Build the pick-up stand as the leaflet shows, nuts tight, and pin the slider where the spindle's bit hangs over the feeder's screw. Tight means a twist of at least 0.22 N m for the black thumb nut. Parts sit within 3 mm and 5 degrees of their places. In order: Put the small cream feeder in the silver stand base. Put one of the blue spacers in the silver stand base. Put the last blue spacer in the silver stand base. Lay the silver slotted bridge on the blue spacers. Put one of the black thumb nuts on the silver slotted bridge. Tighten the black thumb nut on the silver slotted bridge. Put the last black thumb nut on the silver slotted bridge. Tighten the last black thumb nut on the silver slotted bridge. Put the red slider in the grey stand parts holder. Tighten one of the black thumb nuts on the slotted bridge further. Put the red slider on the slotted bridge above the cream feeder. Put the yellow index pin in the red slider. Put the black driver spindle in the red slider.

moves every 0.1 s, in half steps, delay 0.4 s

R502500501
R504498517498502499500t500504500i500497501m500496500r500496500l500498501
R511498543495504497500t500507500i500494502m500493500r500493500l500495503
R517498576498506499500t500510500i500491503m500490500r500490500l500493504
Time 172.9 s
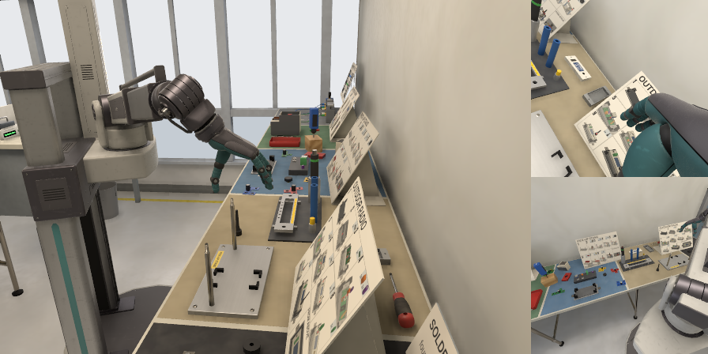C520 R487580451500600500597500523093t515490622i521603619m504605623r487605619l472601598e449534463

R524500601502504501500t500507501i500497501m500498500r500495500l500496502
R529500621503502503500t501524500i500488502m500493500r500497500l500497501
R533500628502504501500t500501500i500498501m500498500l500499500
R531498630502506500500t500508499i500494501m500496500l500499500
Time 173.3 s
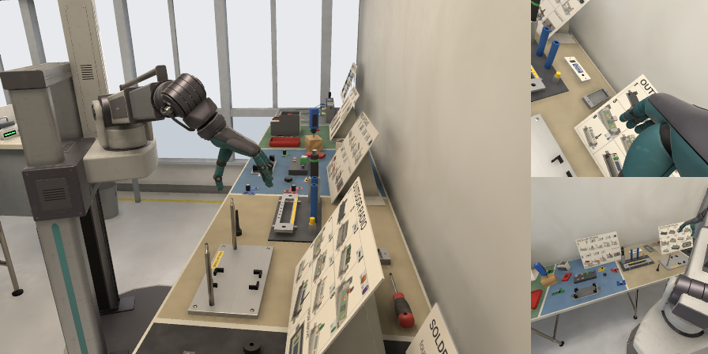C520 R489580459501600498598499520085t515497622i521597621m504598623r488598620l472597601e449535472

R531498628502506500500t500490499i500503499m500500499r500499500
R531500628500504500500m500501500
R531500628500504500500m500501500
R531500630502506500500i500502500
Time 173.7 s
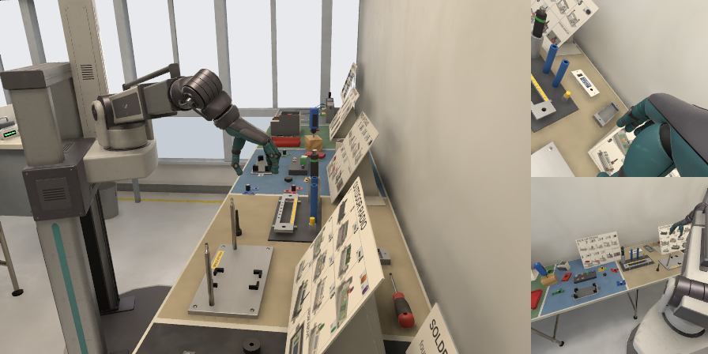C520 R496580488500600500599500517068t515509623i521590623m504593623r488595620l472594602e453535496

R531500628502506500500
R530500626500506500500
R532500626500506500500
R530500616502504500500
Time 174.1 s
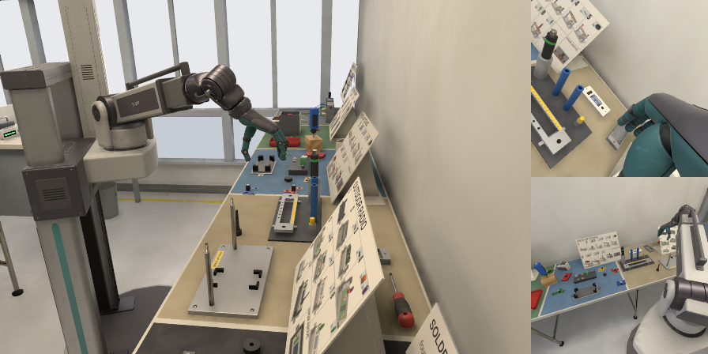C520 R501580512500600499599500513077t515502622i521594622m504594623r488594620l472594602e456536521

R525500599502504500500
R517500566
R508502531
hold
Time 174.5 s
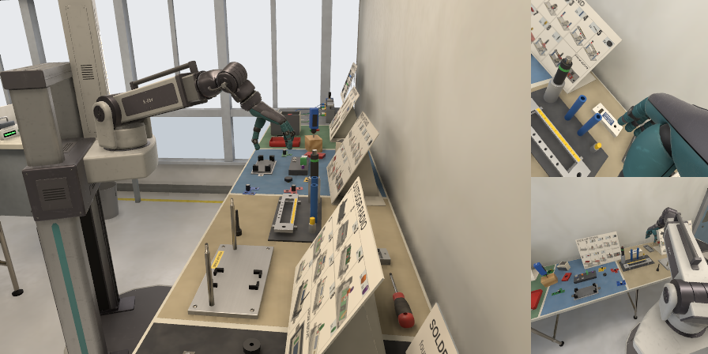C520 R507580538500600499600500509078t515501622i521594622m504594623r488594620l472594602e459536544

hold
hold
R502500500
hold
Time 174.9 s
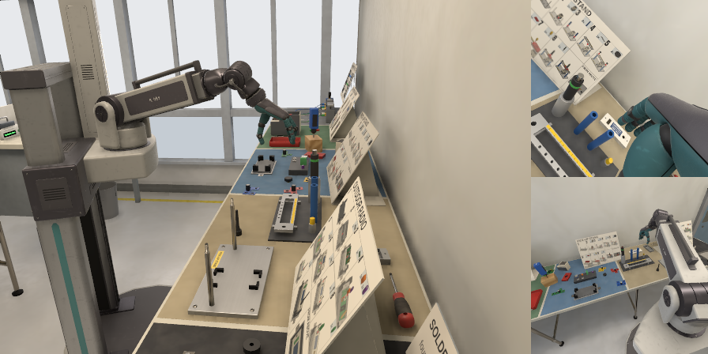C520 R509580546500600499600500508078t515501622i521594622m504594623r488594620l472594602e460536551

R504500499
hold
R504500501
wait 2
B500501499
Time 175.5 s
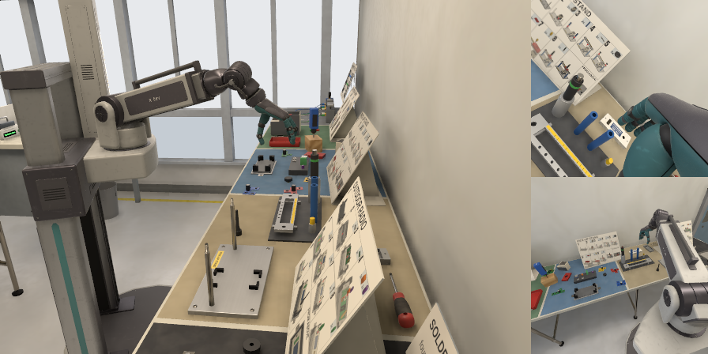C520 R509580546500600500600500508078t515501622i521594622m504594623r488594620l472594602e461536551

B503507494
B507517486
B511529477
B515539469
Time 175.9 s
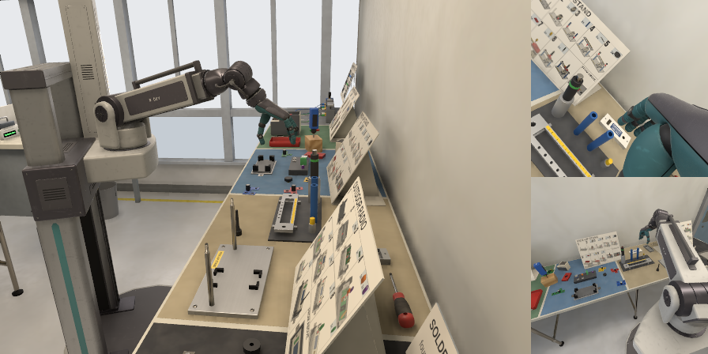C520 R510580546500600500600500508078t515501622i521594622m504594623r488594620l472594602e461536551

B519548461
B522555455
B525559451
B526561449
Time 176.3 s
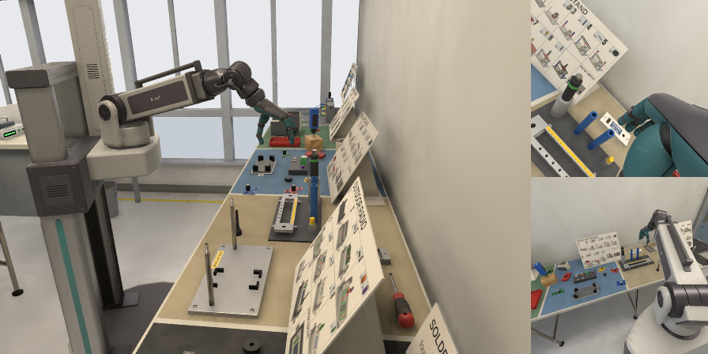C520 R508580549500600500600500500078t515501622i521594622m504594623r488594620l472594602e460536557

B525561449
B524559452
B522554456
B518545462
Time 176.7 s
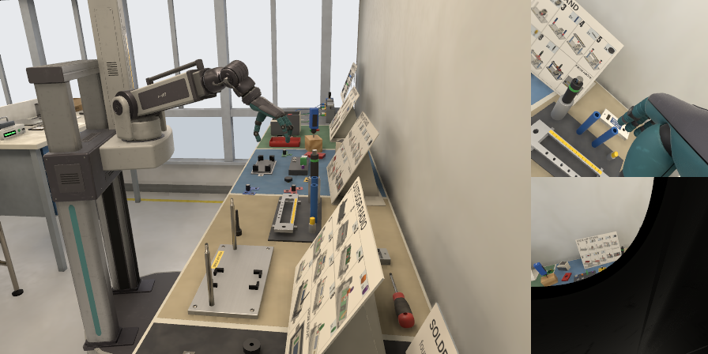C520 R506580555500600500599500488078t515501622i521594622m504594623r488594620l472594602e459536569

B514536470
B510526479
B505514489
hold
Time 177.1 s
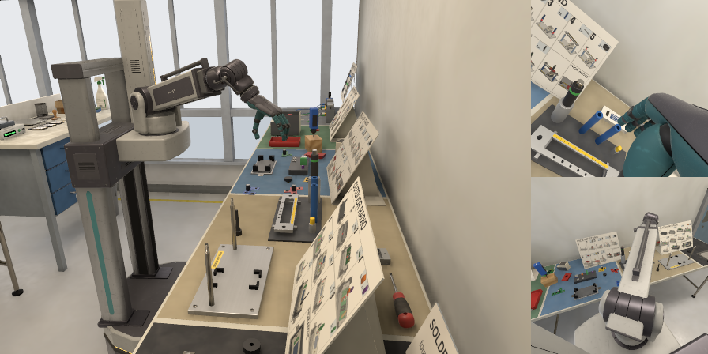C520 R505580561500600499597500475078t515501622i521594622m504594623r488594620l472594602e460536581

hold
hold
hold
R521506519500502500500
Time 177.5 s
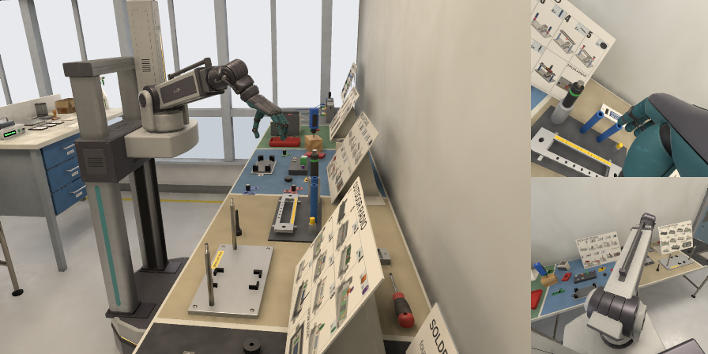C520 R505580562500600500596500471078t515501622i521594622m504594623r488594620l472594602e460536584

R541514540502502499500
R564522565504504499500
R576524583504506499500
R584526597504506499500
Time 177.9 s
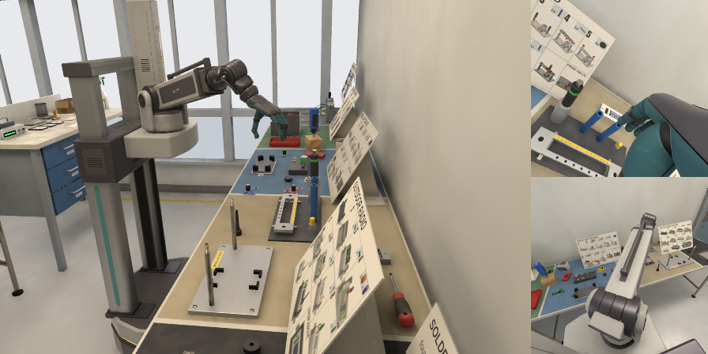C520 R506580563500600500596500471078t515501622i521594622m504594623r488594620l472594602e462537585

R583528603505506497500
R579528608505504497500
R572528611505504497500
R565528616506506498500
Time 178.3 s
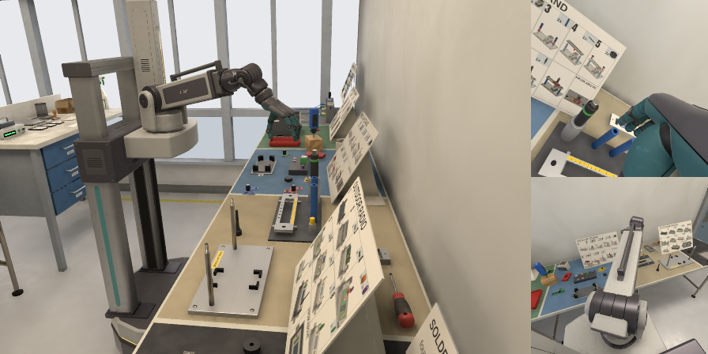C520 R520585580500600502594501467078t515501622i521594622m504594623r488594620l472594602e473540598

R559526617506506498500
R551526621505504497500
R544526624505504497500
R536526627506506498500
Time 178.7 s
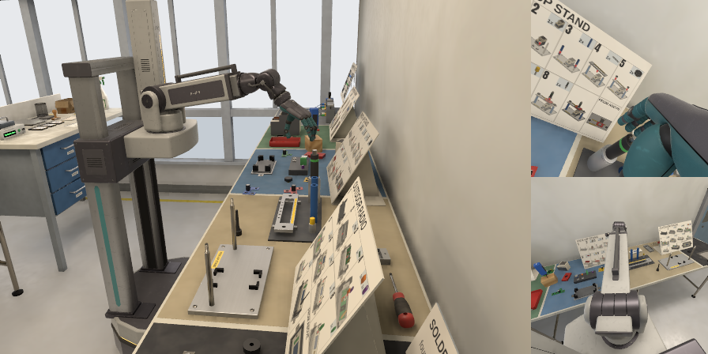C520 R536591603502600506593500463078t515501622i521594622m504594623r488594620l472594602e485545616

R530528628506506498500
R527528628505504497500
R524528627505504497500
R526528626508506497500
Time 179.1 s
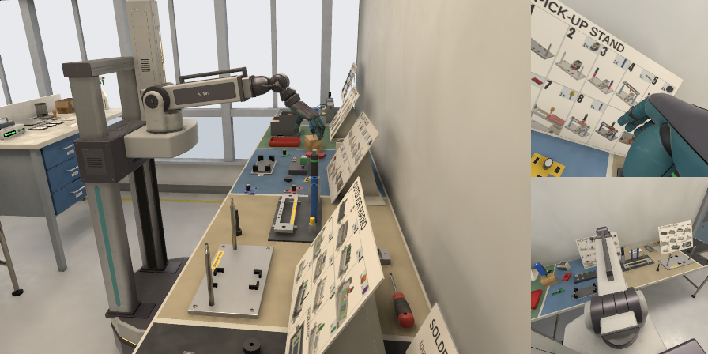C520 R545597629503600508591500460078t515501622i521594622m504594623r488594620l472594602e492550637

R531530626508506497500
R540530621506506498500
R552530618506506498500
R566528610506504498500
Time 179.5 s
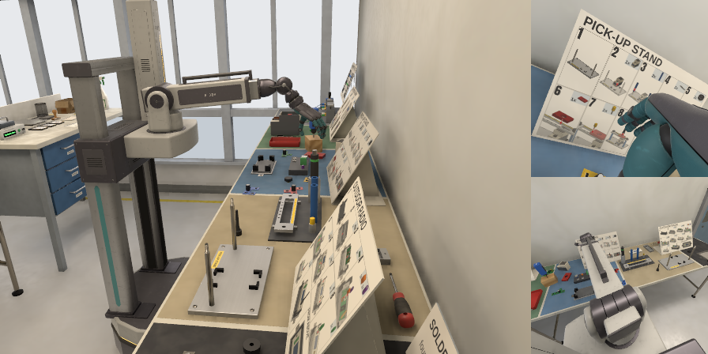C520 R551602657506599511590500456078t515501622i521594622m504594623r488594620l472594602e496555658

R577526605505504497500
R584526600505506497500
R588526599506506498500
R591524597506504498500
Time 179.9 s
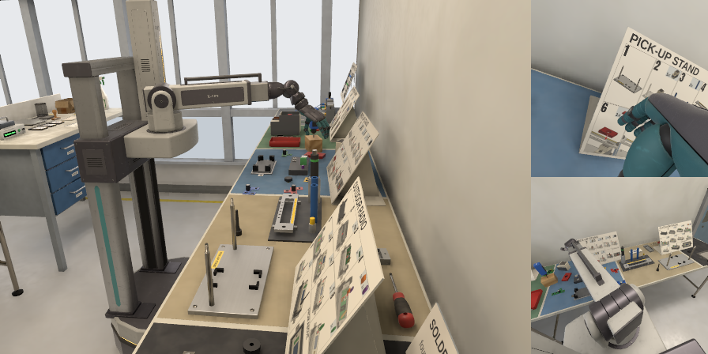C520 R561609682508599514588500452078t515501622i521594622m504594623r488594620l472594602e507560679

R590524595505504497500
R591524593505504497500
R587522588505504497500
R574518573505504497500
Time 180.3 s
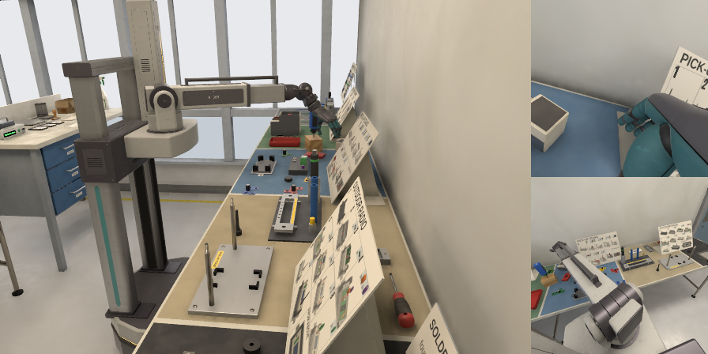C520 R582615706510598517586500448078t515501622i521594622m504594623r488594620l472594602e525565698

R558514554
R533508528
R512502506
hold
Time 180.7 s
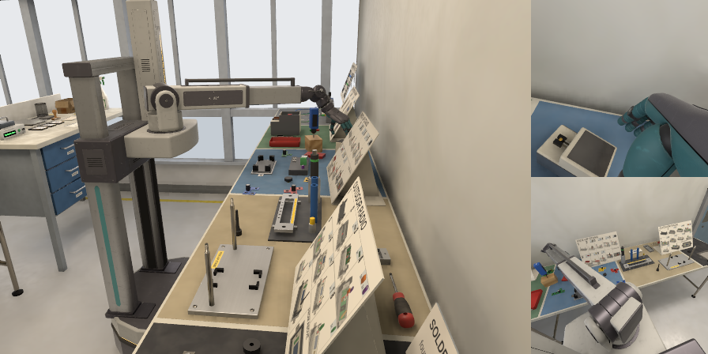C520 R597619723512597519584500446078t515501622i521594622m504594623r488594620l472594602e542570715

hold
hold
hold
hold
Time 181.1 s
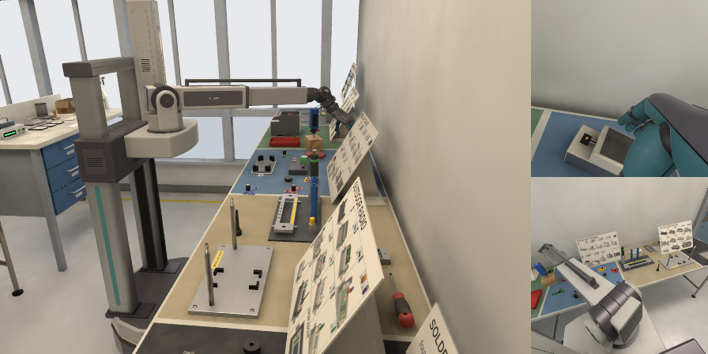C520 R601620727513597520584500446078t515501622i521594622m504594623r488594620l472594602e546571718

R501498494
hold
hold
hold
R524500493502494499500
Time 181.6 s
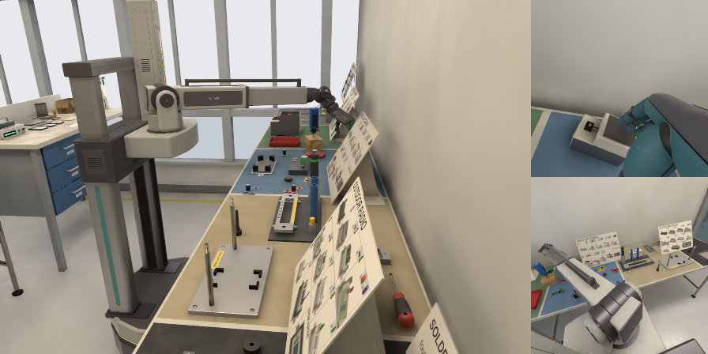C520 R601620727513597520584500446078t515501622i521594622m504594623r488594620l472594602e546571718

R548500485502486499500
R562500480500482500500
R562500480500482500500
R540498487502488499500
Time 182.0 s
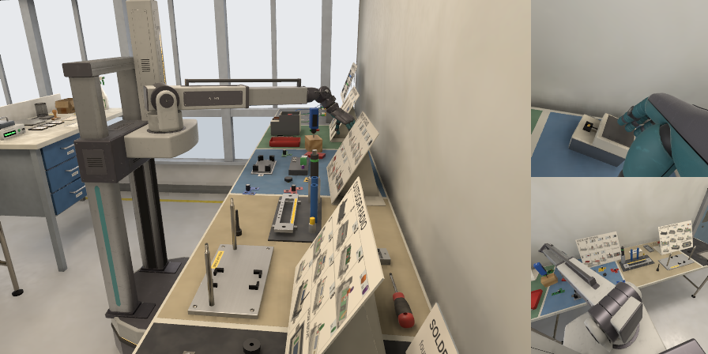C520 R601620726513597520584500446078t515501622i521594622m504594623r488594620l472594602e548571717

R514498492
R500498497
hold
hold
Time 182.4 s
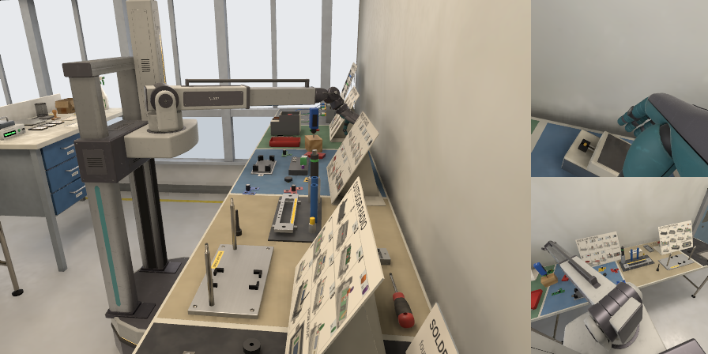C520 R614620723510597522590500457078t515501622i521594622m504594623r488594620l472594602e559571711

hold
hold
R499500498
hold
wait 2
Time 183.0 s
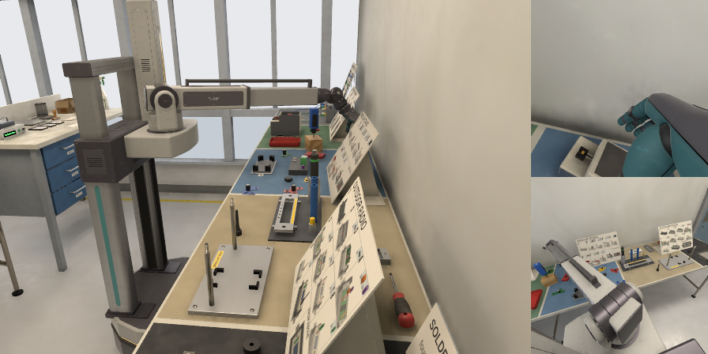C520 R614620723511597522590500457078t515501622i521594622m504594623r488594620l472594602e559571711

R502522499500498500500
R502548499
R500566497
R499568498t500502500i500498500m500498500r500499500l500506498
R499556498t500504500m500499500r500498500l500503499
R499536498t500513500i500494501m500496500l500499501
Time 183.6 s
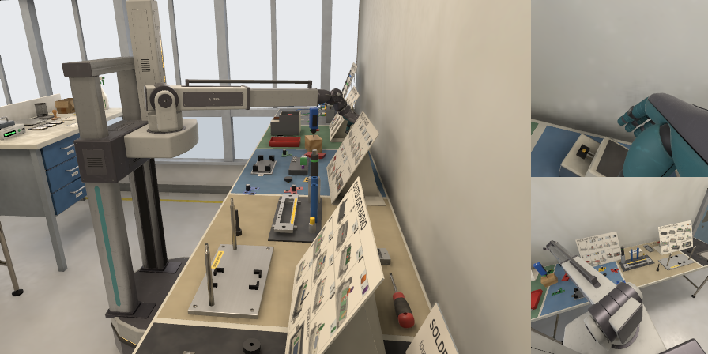C520 R614627723510597522591500458078t515501622i521594622m504594623r488594620l472594602e559576711

R500516497t500501500i500499500m500499500l500494503
Rm500499500
Ri500502500
Rt500501500i500492501m500496500r500498500l501502499
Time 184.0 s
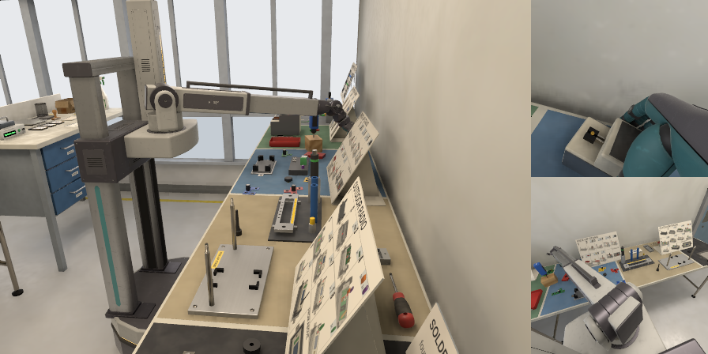C520 R614637723510597522591500458070t515506622i521591622m504592623r488593620l472596601e559586711

Rt500504500i500489501m500495500r500496500
R500500500500500500500i500493500m500495500r500496500
Rt500503500i500496500m500495500r500496500
Ri500502500m500495500r500496500
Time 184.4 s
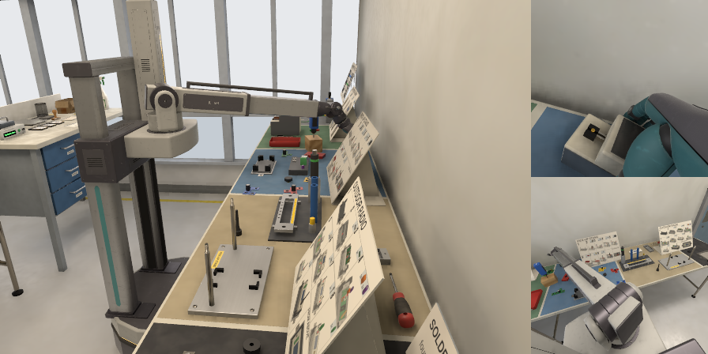C520 R614637723510597522591500458070t515505622i521589623m504591623r488592620l472593603e559586711

R499498498t500502500m500495500r500496500
Rt499502500m500495500r500496500
Rt499503500m499500500r500496500
Rm500501500r500495500
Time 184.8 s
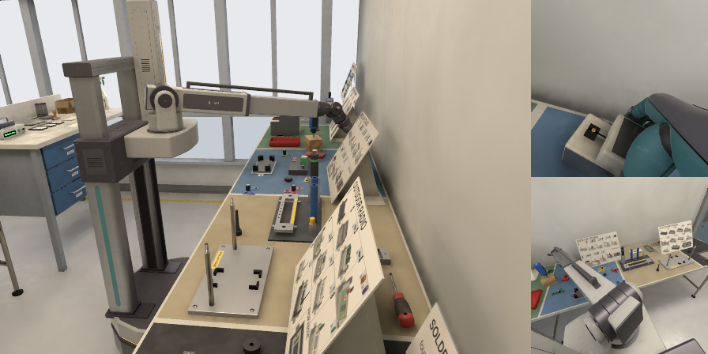C520 R614637723510597522591500458059t516509622i521583623m504584623r488587620l472595602e559586711

Rt500503500m500500499
Rm500499500r500501500
Rt501507499i500495500m500497500r500499500
Rt502526495i499485500m500492499r500496500l500499501
Rt504541486i499476498m500486498r500494499l500498501
Rt505545483i499474497m501485497r500492499l500497501
Rt505545482i499474496m501485497
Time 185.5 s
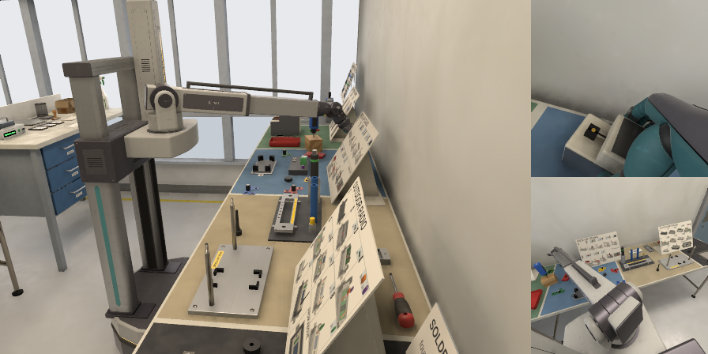C520 R614637723510597522591500458056t515513622i521584623m504583623r488583620l472595602e559586711

Rr500492499
Rl500502499
Rl500503499
R502486499
R502464499
R489438498499496498500
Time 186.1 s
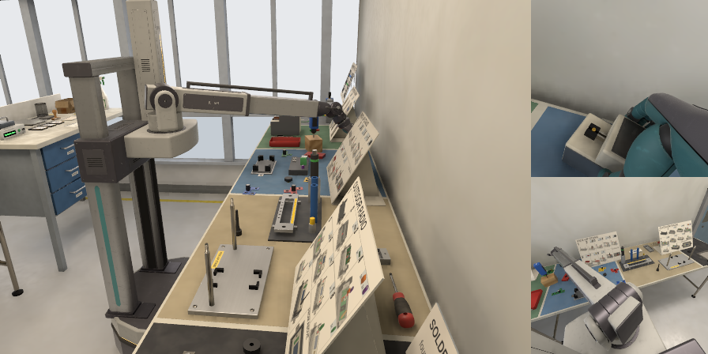C520 R614637723510597522591500459052t515515622i521582623m504582623r487582619l472594602e559586711

R465420493499490498500t503545481i500474496l500498501
R440414489500484500500
R420416488500478500500
R407426487500472500500r501492500l500498501
R402430486500470500500
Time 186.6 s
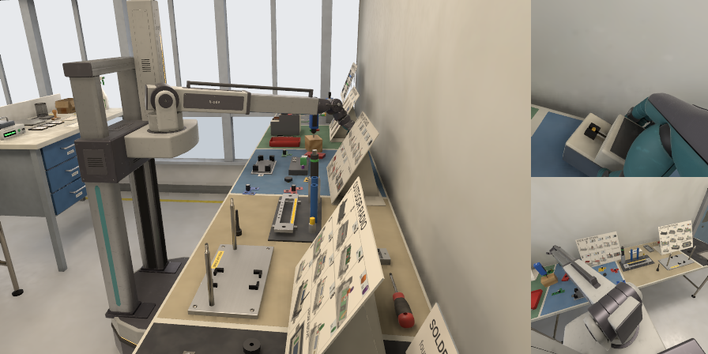C520 R612630723510597522592500460052t516515622i520582623m504582623r487582619l472595602e555578710

R402432486501470502500
R402434486501470502500
R405432487501470502500
R405434487500472503500
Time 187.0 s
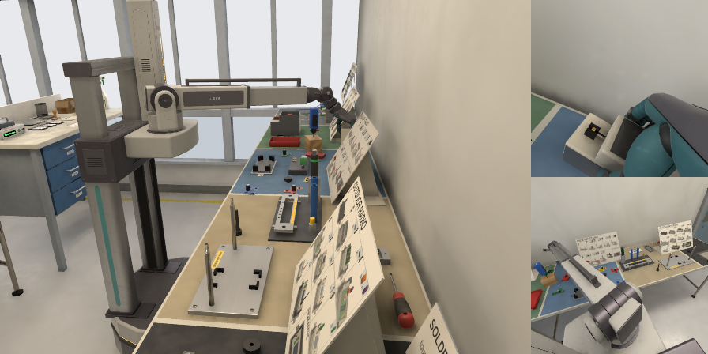C520 R595614721506597523597499476052t516515622i520581623m504582623r487581619l472593603e538565702

R403434488501472502500
R405434487500470500500
R409436486500472500500t502545481m500485496r501492499l501499500
R422444487501476502500
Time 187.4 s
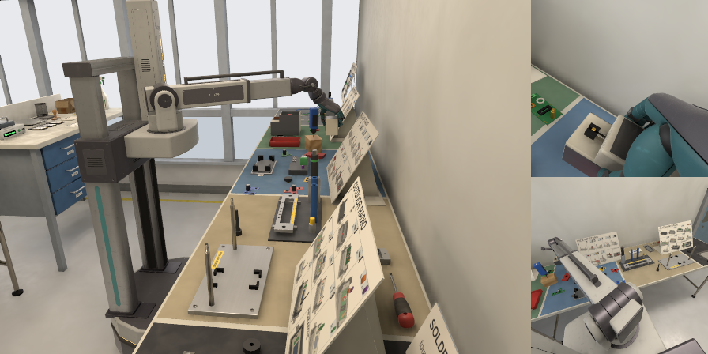C520 R572600718500597524600500499052t516515622i520581623m504582623r487581620l472592603e520554694

R445460492500482503500
R475478496t502545481l500502499
hold
Rl499503499
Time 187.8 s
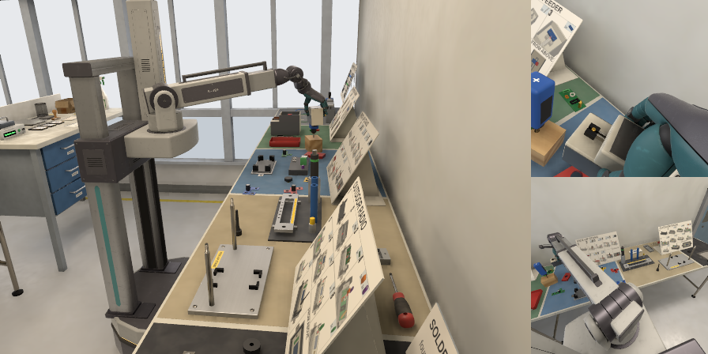C520 R555589717497597523599499516052t515515622i520581623m504581623r487581620l472592603e505544688

Rm501485497l500504499
hold
hold
Rr501492499l500499501 B500498499
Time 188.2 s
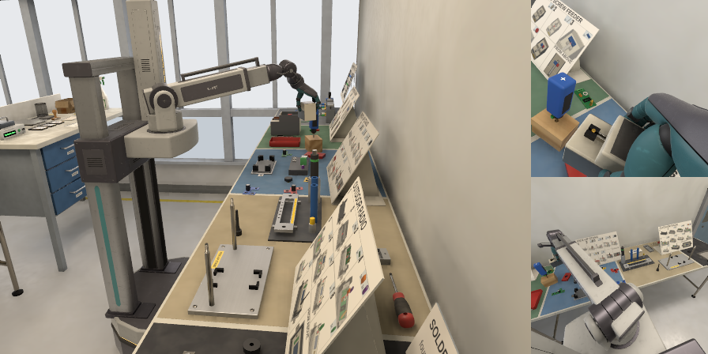C520 R550586716495597523597500522052t514515622i520581623m504582623r488582620l472593602e503542687

B500494499
B499490500
Rt504545481r500492499l500498501 B499485500
B499480500
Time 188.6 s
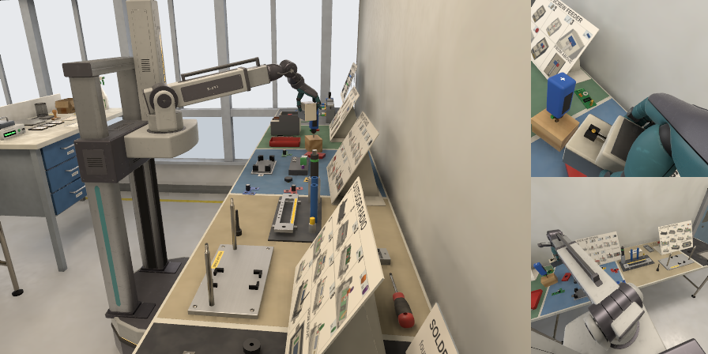C520 R550586716495597523598500522052t514515622i521581623m504582623r488582620l472596601e503542687

B499476500
B498472500
B498468500
B498463500
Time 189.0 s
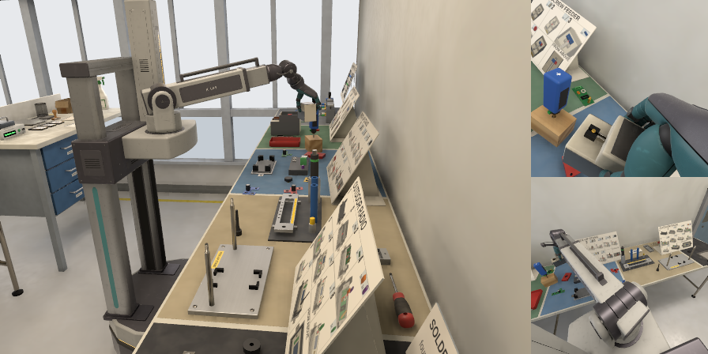C520 R549586710495597523598500522052t514515622i521581623m504582623r487582619l472594602e502542680

B497459500
B497455500
B497452500
B497448500
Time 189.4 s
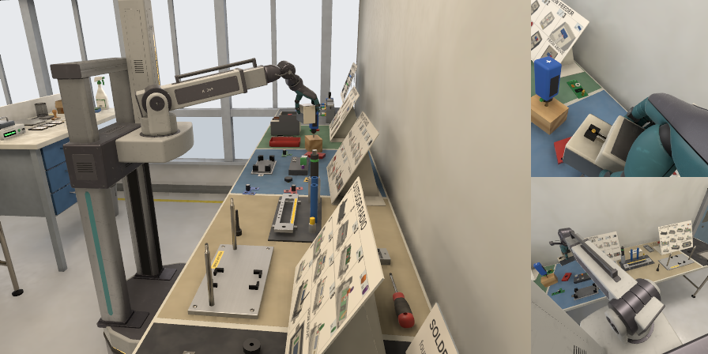C520 R546586697495597523598500522052t514515622i521581623m504582623r487582619l472594602e499542667

R500496497 B496445500
Rt505545481l500499501 B496442500
B496439500
B496435500
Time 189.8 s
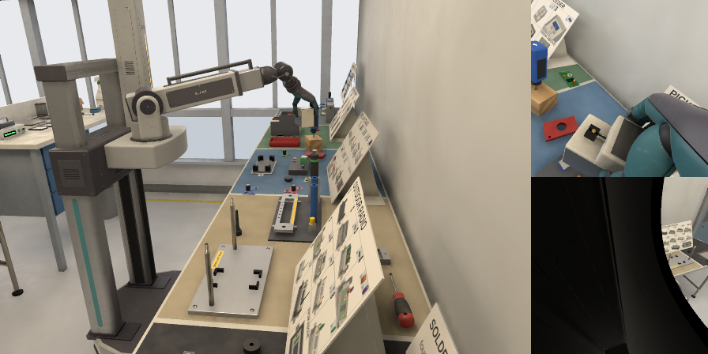C520 R542586677495597523598500522052t514515622i521581623m504582623r487582619l472594602e495542648

B496434500
B496431500
B496429500
B495427500
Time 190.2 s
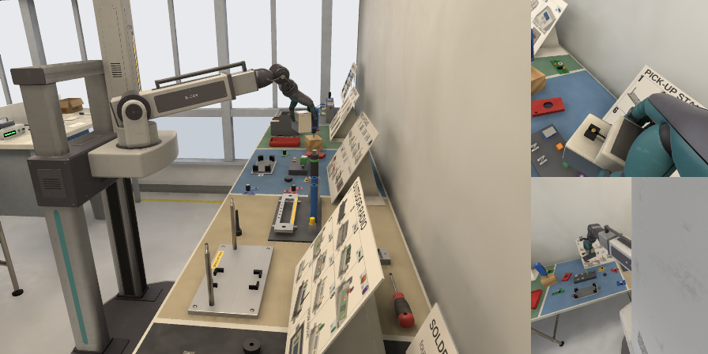C520 R537586652495597523598500522052t514515622i521581623m504582623r487582619l472593603e490542623

B495425500
B495425500
B495423500
B495422500
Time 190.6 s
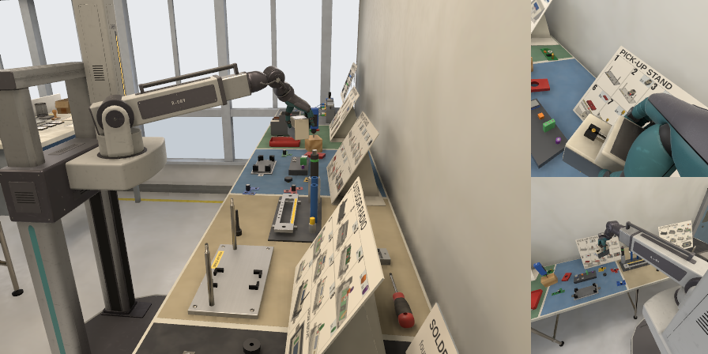C520 R530586619495597523598500522052t515515622i521581623m504582623r487581619l472593603e484542594

B495422500
B495422500
B495422500
B495422500
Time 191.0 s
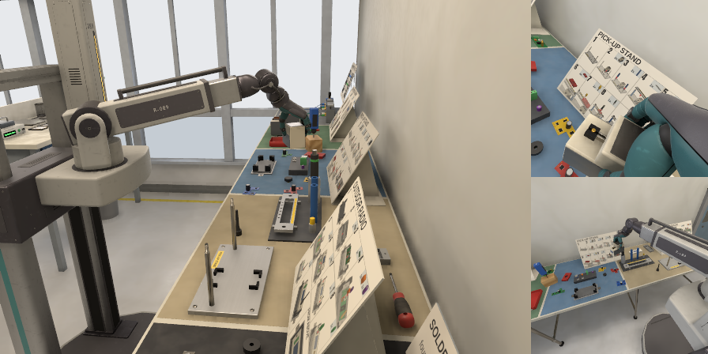C520 R523586587495597523598500522052t515515622i521581623m504582623r487581619l472593603e477542562

B495422500
B495423500
B495424500
B496426500
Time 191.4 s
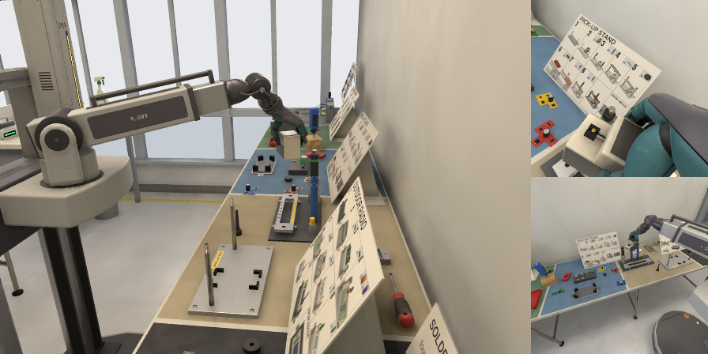C520 R517586559495597523598500522052t515515622i521581623m504582623r487581619l472593603e470542530

B496428500
B495430499
B495431499
B496433500
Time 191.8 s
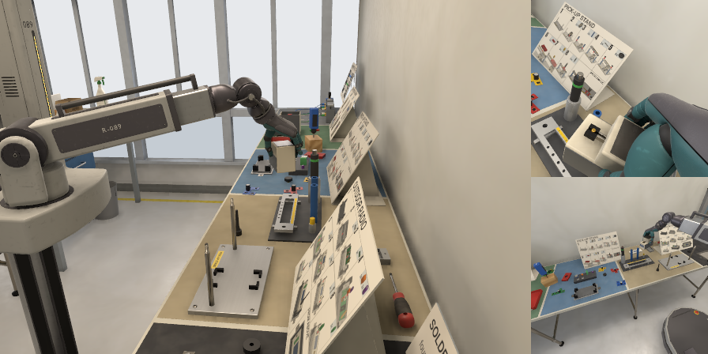C520 R511586528495597523598500522052t515515622i521581623m504582623r487581619l472593603e464542499

B496435500
B496439500
B497442500
B497445500
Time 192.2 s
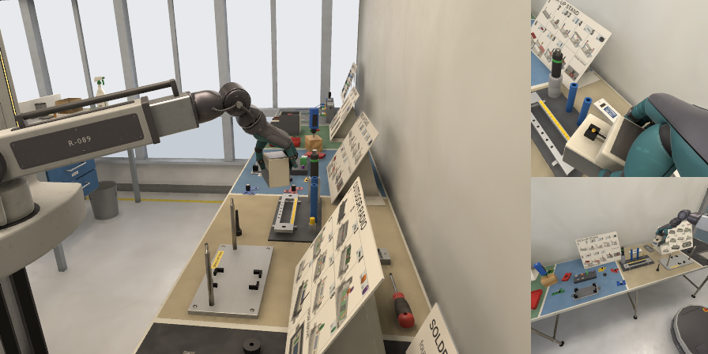C520 R505586499495597523598500522052t515515622i521581623m504582623r487581619l472593603e458542470

B497448500
Ri501474497m500485497l499501500 B497451500
B497455500
B497459500
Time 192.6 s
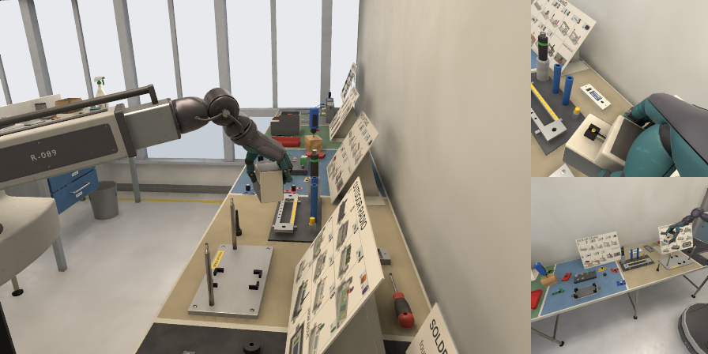C520 R500586472495597523598500522052t515515622i521581623m504582623r487581619l472593603e453542446

B497463500
Ri499475496l501498501 B498467500
B498472500
B499476500
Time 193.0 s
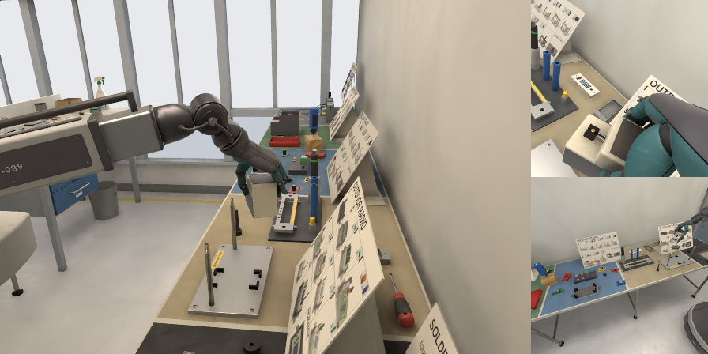C520 R496586456495597523598500522052t515515622i522581623m504582623r487582619l471594602e449542427

B499480500
Rt504546481l500498501 B499485500
B499490500
B500494500
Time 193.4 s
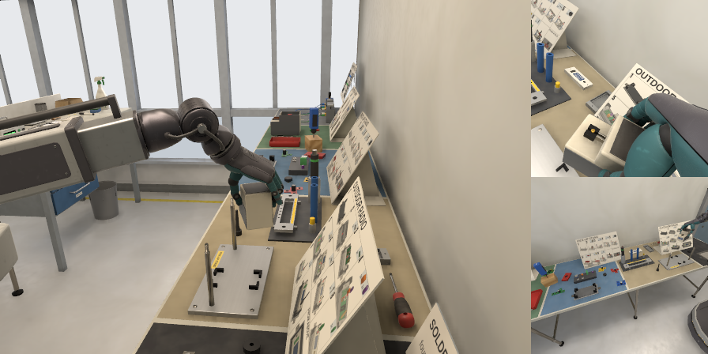C520 R493586443495597523598500522052t515514622i522581623m504581623r487581619l472592603e446542415

hold
hold
hold
hold
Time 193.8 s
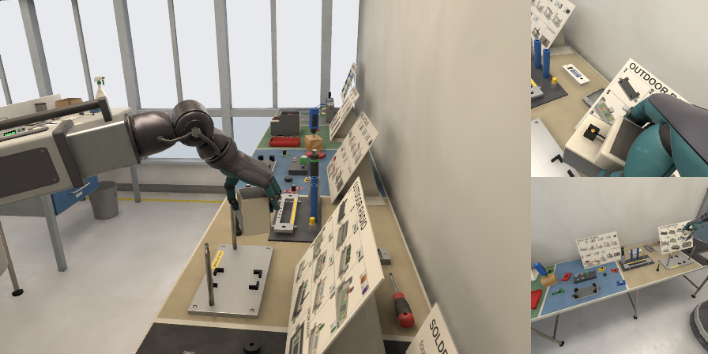C520 R492586439495597523598500522052t515514622i522581623m504581623r487581619l471591604e445542410

hold
R497508502500488500500
R493524510500476500500
R490540517501464502500
R486548522500454503500
